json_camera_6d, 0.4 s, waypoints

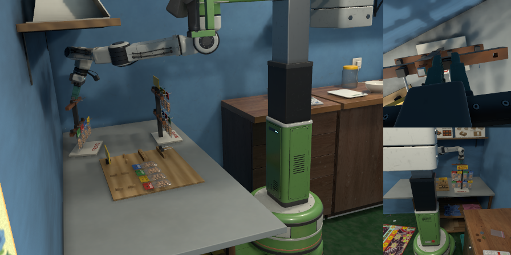R -604 -160 1934, -31 91 27, -5 -29 95, 14. Base. Camera 1459, -6 -96 -29
{"arm": {"position": [-0.604, -0.160, 1.934], "rotation": [-0.951, -0.280, -0.135, -0.049, -0.294, 0.955], "gripper": 0.014}, "base": [0.000, 0.000, 0.000]}

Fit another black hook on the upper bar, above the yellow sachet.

{"arm": {"position": [-0.601, -0.169, 1.931], "rotation": [-0.950, -0.280, -0.135, -0.049, -0.293, 0.955], "gripper": 0.028}, "base": [0.000, 0.000, 0.000]}
